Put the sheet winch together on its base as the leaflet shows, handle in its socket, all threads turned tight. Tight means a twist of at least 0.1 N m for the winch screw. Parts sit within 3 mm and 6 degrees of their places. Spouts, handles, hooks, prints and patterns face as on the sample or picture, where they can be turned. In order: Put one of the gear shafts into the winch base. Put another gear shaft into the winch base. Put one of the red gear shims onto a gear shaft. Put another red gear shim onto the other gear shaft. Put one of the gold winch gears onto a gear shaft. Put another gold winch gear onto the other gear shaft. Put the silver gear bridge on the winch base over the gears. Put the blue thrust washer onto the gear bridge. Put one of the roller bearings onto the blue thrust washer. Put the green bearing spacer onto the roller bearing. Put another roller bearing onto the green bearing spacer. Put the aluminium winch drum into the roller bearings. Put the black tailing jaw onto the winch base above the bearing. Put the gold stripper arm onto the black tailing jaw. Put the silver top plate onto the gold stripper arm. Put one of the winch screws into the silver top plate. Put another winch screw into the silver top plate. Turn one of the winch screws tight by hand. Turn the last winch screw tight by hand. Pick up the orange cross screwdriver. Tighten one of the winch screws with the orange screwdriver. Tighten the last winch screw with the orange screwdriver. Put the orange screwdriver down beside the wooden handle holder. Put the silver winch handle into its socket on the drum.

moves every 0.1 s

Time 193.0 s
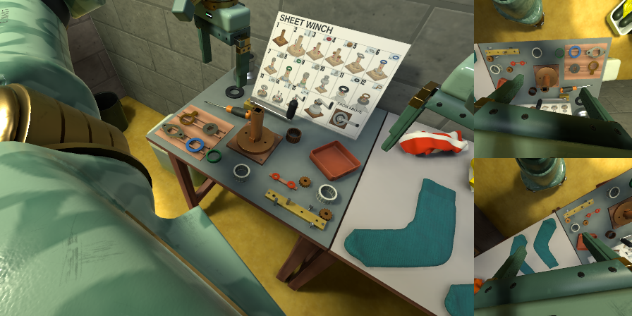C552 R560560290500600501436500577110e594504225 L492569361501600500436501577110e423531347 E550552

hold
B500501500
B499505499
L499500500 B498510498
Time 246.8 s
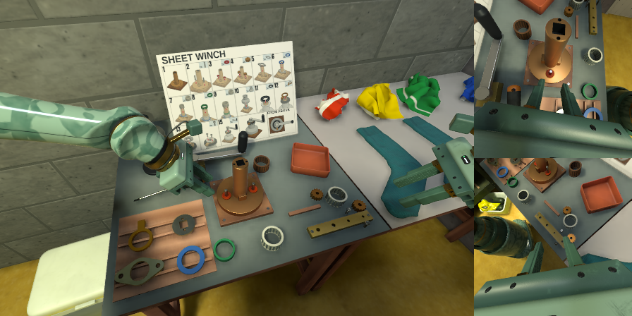C546 R580595318445582517528499596040e635543241 L482607331557582507513499401033e394531298 E506546

R500512506500519500500 L479471490500518500500
R499512506500518500500 L479471490499519500500
R499512505500518499500 L479472490499518500500
R500511505500518499500 L481475491500516500500
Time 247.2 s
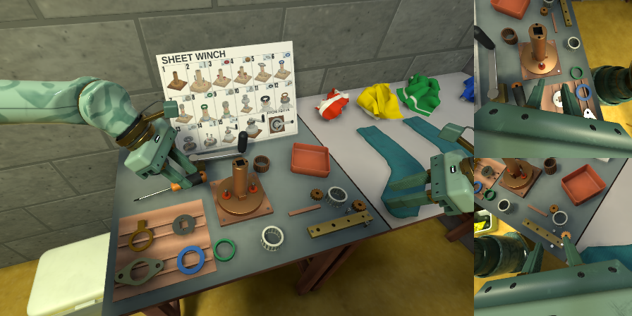C546 R580600321452582531553499585040e635544238 L473595327557582491487499401033e386530291 E506546

R500511505500518500500 L483478492500514500500
R500512505500519500500 L488484494499511500500
R500512505500519500500 L492490497499507500500
R500512505500518500500 L496495499500503500500
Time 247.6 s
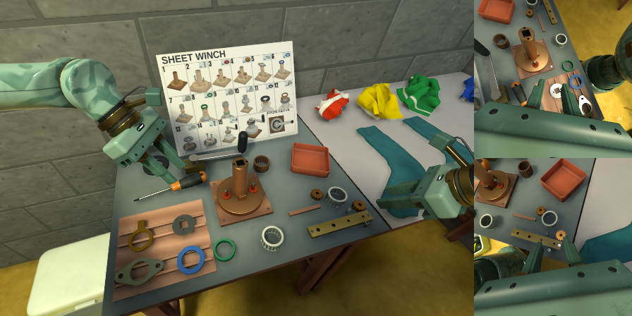C546 R580605324462582543574499567040e635545237 L469589325556581483473499404033e384528289 E506546

R500512505500518500500 L499498499
R500512504500519500500
R500514505500518500500
R499518507500516500500
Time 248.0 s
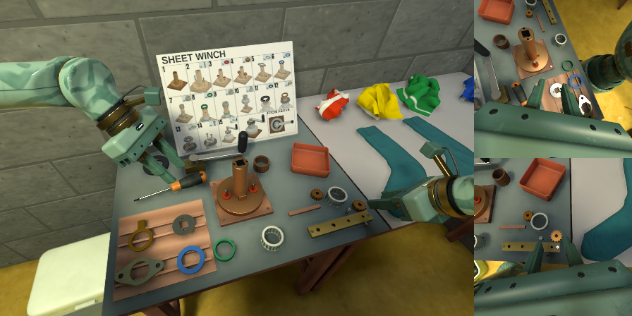C546 R580612326474582552589500545040e635547240 L469589324555582484473499404033e384528289 E506546

R498520509500513500500e496505515
R498518507500507500500e496505513
R499512505
R499506501
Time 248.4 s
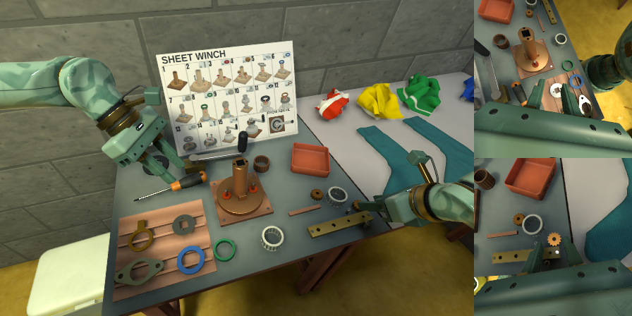C546 R579618329479582554593500537040e633550245 L469589324555582483473499404033e384528289 E506546

R500501500
hold
hold
hold
R499503504
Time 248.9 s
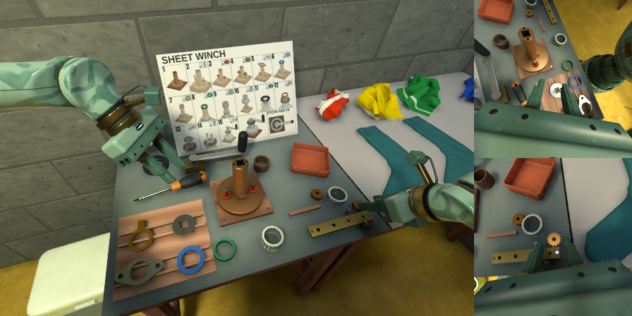C546 R579619329479582554593500537040e633550245 L469589324555582484473499404033e384528289 E506546

R498508507501501500500
R497514508
R498517508
R499514504
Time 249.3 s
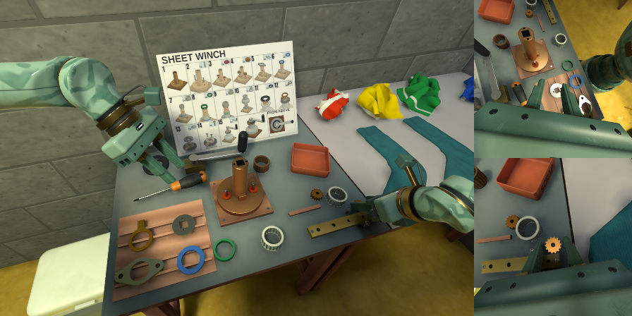C546 R578625333479581554593500536040e631553249 L469589324555582483473499404033e384528289 E506546

R499509501
hold
hold
hold
R500499499500500500483
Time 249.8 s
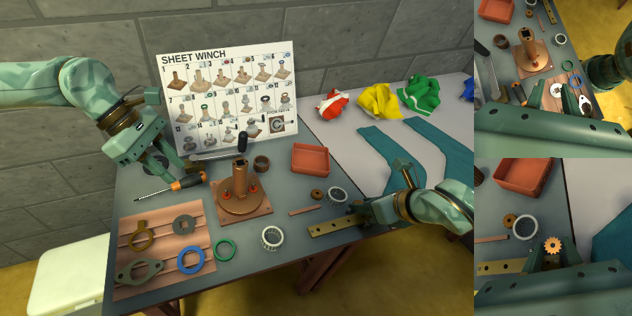C546 R578627333479581554593500536040e631554249 L469589324555582484473499404033e384528289 E506546

hold
hold
R500500500
R500497500
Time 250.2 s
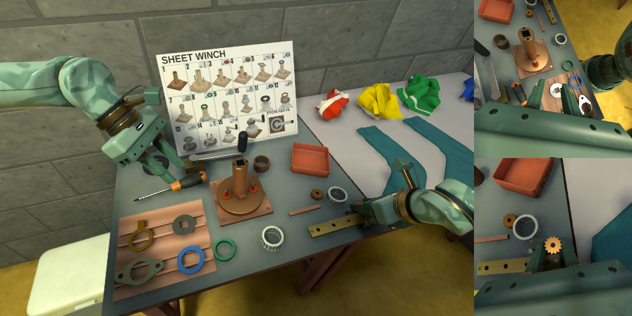C546 R578627333479581554593500536031e631554249 L469589324555582483473499404033e384528289 E506546

R500492500
R499484500500498500500
R496476500500495500500
R491472500500491500500
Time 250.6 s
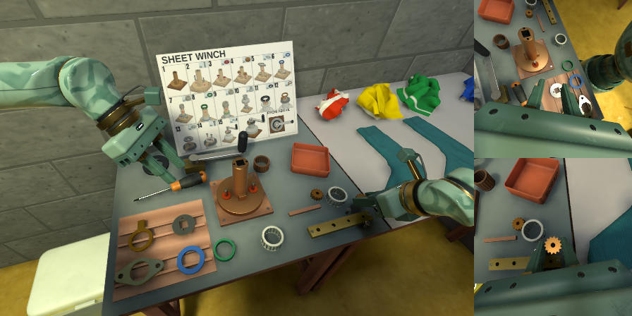C546 R577619333476581553591500541031e631552249 L469589324555582483473499404033e384528289 E506546

R485473501500486500500
R480477502500482500500
R475481503500481500500e496491513
R470485504500482501500e493493518
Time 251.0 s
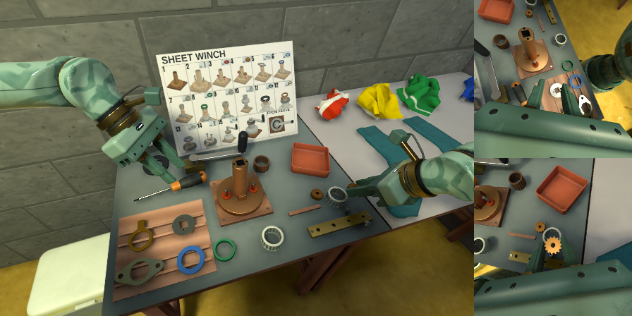C546 R567610334464581545578499563031e631548252 L469589324555582483473499404033e384528289 E506546

R465489504500482501500e490497522
R463491505500482500500e487498526
R461493506501483500500e485499527
R461495506500483500500
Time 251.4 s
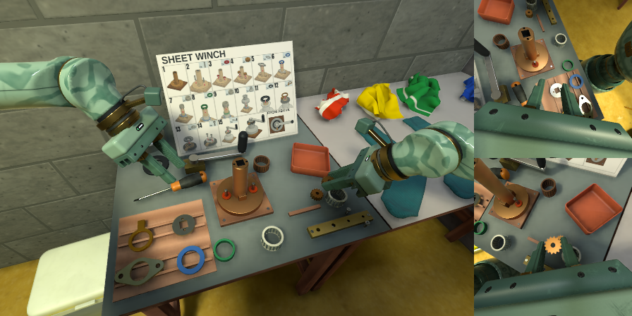C546 R551607336453581534558499581031e625547263 L469589324555582483473499404033e384528289 E506546

R461495505500484500500
R460495506501484500500
R461496506501484500500
R461496506500485500500
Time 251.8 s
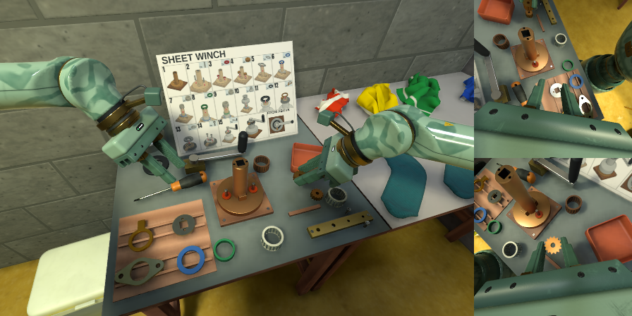C546 R534605339447582522537499593031e616548275 L469589324555582483473499404033e384528289 E506546

R461497505500485501500
R461497505500485501500
R462499506500485500500
R465503505500487500500
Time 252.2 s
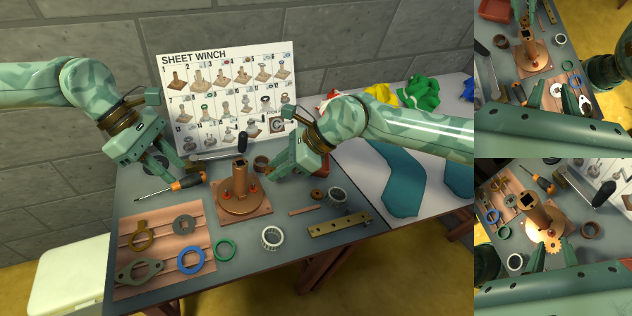C546 R517605342443582509515500599031e603549286 L469589324555582484473499404033e384528289 E506546

R470509503501489500500
R479512501501493500500
R489513499
R496509499
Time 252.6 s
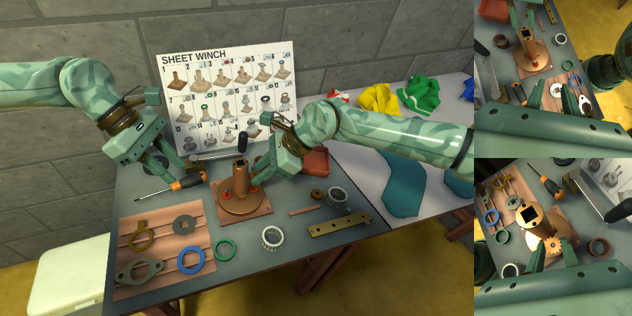C546 R509610342442582504506499600031e594552291 L469589324555582483473499404033e384528289 E506546

R500504499500500500500
hold
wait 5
R499500499
R499502499
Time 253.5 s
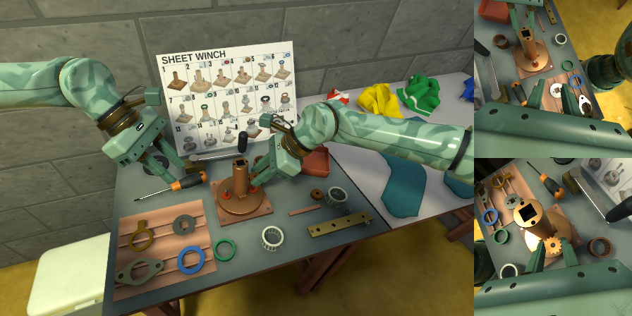C546 R509611342442582504506499600031e593553291 L469589324555582483473499404033e384528289 E506546

R499503498
R499504498
R499504499
R499504499
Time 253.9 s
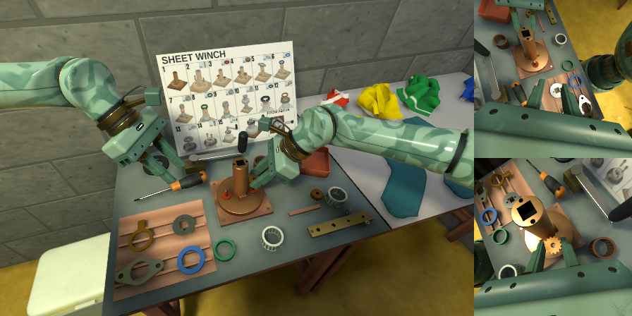C546 R508613341442582504506499600031e593554291 L469589324555582483473499404033e384528289 E506546

R499504499
R500505499
R500505499
R500504499
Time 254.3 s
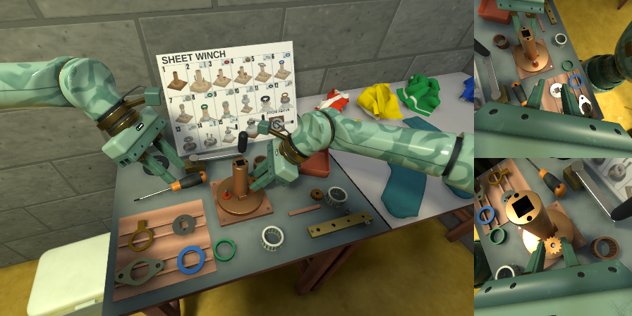C546 R508615341442582504506499600031e592555291 L469589324555582483473499404033e384528289 E506546

R500504500
R500504500
R500504499
R500505499
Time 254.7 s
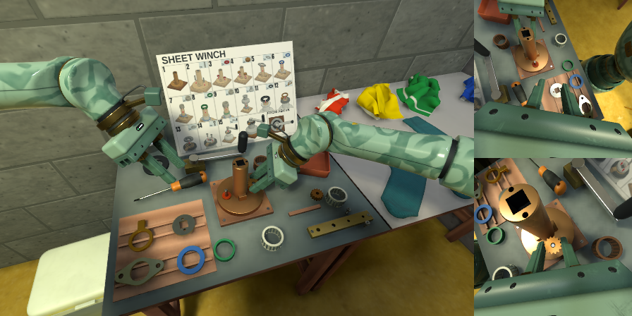C546 R508617341442582504506499600031e592557291 L469589324555582483473499404033e384528289 E506546

R500505500
R500504500
R500504499
R501504499
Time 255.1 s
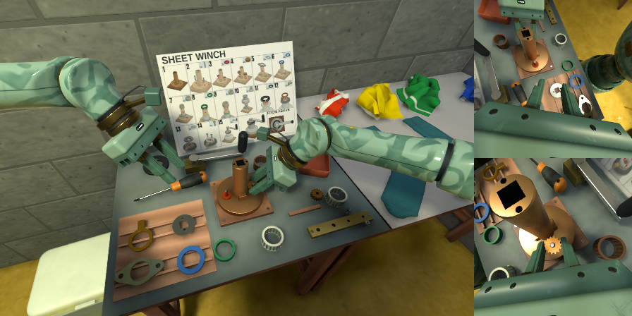C546 R508619341442582504506499600031e592558291 L469589324555582483473499404033e384528289 E506546

hold
R500499499
hold
R500499500
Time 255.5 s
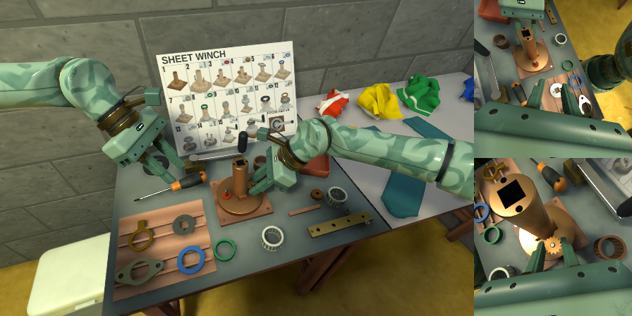C546 R508619341442582504506499600031e592558291 L469589324555582483473499404033e384528288 E506546

hold
hold
hold
R500499499500500500510
hold
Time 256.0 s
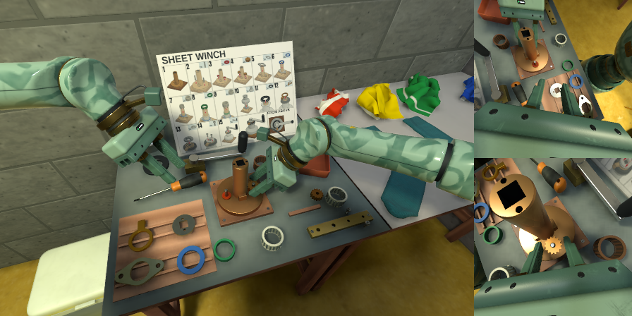C546 R508619341442582504506499600041e592558291 L469589324555582483473499404033e384528289 E506546

hold
R501500500
R502497500
R505492499
R510484498 L503499500500500500507
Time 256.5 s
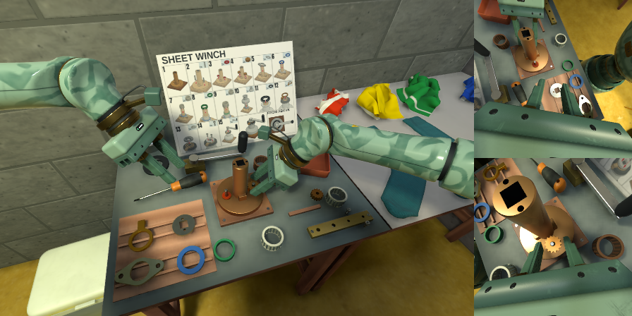C546 R509618341442582504506499600041e593557290 L469589324555582483473499404033e384528289 E506546

R516478497 L509498501500499500500
R525476494 L519496502500498500500
R536478489500499500500 L530495504500497500500
R544480485500498500500 L540494506500495500500
